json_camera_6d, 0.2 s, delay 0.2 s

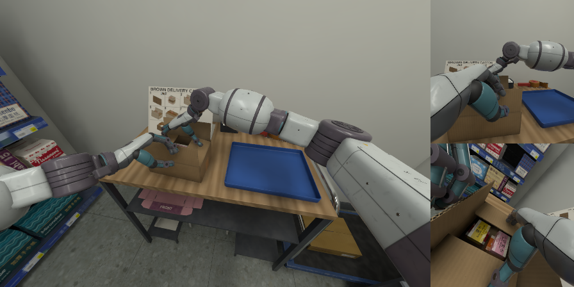R -161 -4 698, 0 79 62, -97 -15 19, 119, tips 23 -36 138, 30 148 140, 7 151 141. L -158 46 513, 67 38 64, -8 89 -45, 26, tips 22 -35 153, 30 -82 154, 6 -81 154. Base. Camera 536, 0 -79 -61
{"right": {"position": [-0.161, -0.004, 0.698], "rotation": [-0.246, 0.597, -0.763, -0.969, -0.152, 0.194], "gripper": 0.119, "thumb": [0.023, -0.036, 0.138], "index": [0.030, 0.148, 0.140], "middle": [0.007, 0.151, 0.141]}, "left": {"position": [-0.158, 0.046, 0.513], "rotation": [0.739, -0.247, -0.627, -0.081, 0.891, -0.446], "gripper": 0.026, "thumb": [0.022, -0.035, 0.153], "index": [0.030, -0.082, 0.154], "middle": [0.006, -0.081, 0.154]}, "base": [0.000, 0.000, 0.000]}

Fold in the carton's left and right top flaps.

{"right": {"position": [-0.160, 0.000, 0.702], "rotation": [-0.253, 0.591, -0.766, -0.967, -0.151, 0.203], "gripper": 0.119, "thumb": [0.022, -0.023, 0.146], "index": [0.030, 0.143, 0.142], "middle": [0.006, 0.144, 0.144]}, "left": {"position": [-0.140, 0.024, 0.554], "rotation": [0.743, -0.307, -0.595, -0.083, 0.840, -0.536], "gripper": 0.028, "thumb": [0.022, -0.034, 0.153], "index": [0.030, -0.082, 0.154], "middle": [0.005, -0.084, 0.155]}, "base": [0.000, 0.000, 0.000]}
